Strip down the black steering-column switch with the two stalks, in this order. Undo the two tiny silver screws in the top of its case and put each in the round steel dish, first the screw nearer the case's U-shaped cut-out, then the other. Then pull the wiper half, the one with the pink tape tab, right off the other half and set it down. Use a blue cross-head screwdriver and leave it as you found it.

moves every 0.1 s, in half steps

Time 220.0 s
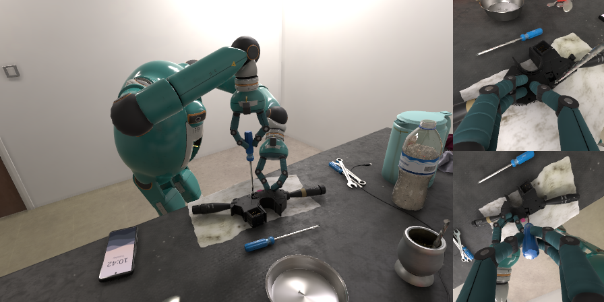C525 R513573414500600500400500504009t500486645i512510645m488515646e449540385 L527612414480570432404500528002t500510646i512491646m488491646e521559526

R500508500502426501500
R501508498502462501500
L500514500
hold
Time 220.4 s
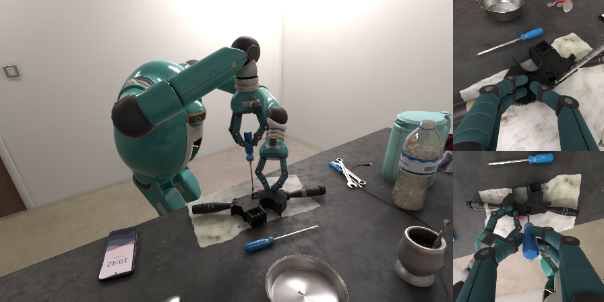C525 R513573414500600500404500472009t500486645i512510645m488515646e449541385 L527612414480570432404500528002t500510646i512491646m488491646e521559526

L499512502
Lm500497502
hold
R501506498
R501502498e497490501
R501502498500522500500e493478500
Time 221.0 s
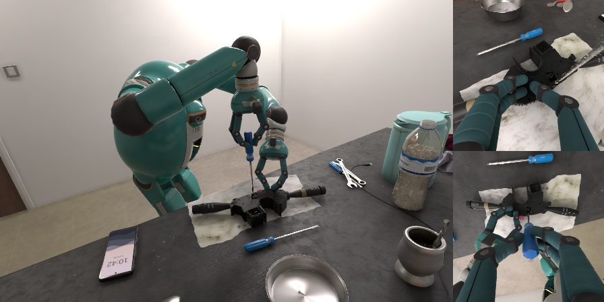C525 R513573414500600500404500474009t500486645i512510645m488515646e449540385 L527612414480570432404500528002t500510646i512491646m488491646e521559526

R501502498500562500500
R500500500500592500500e494476501 L499514502
R501502498500604500500
R501502498500604500500e493484500 Lm500497502
